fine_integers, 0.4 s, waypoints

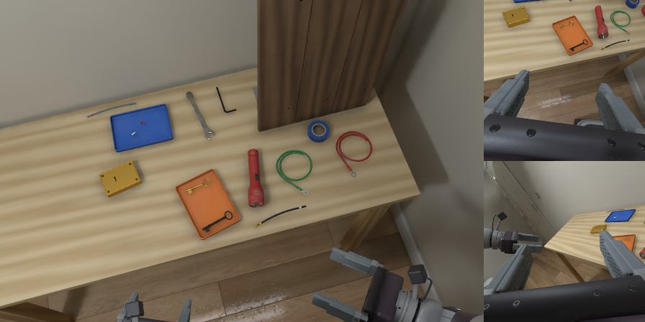R 363 68 363, 33 94 -7, 87 -33 -37, 94. L 293 381 284, 68 1 -73, -3 -100 -5, 94. Base. Camera 194 182 1255, 39 7 -92, 10 -99 -3
36343,6805,36343,-16119,-7422,-11453,9400,29326,38130,28447,-28910,719,-11446,9400,0,0,0

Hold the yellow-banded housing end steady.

36876,6834,36164,-16135,-7394,-11413,9400,29851,38127,28277,-28941,724,-11376,9400,8014,850,-18
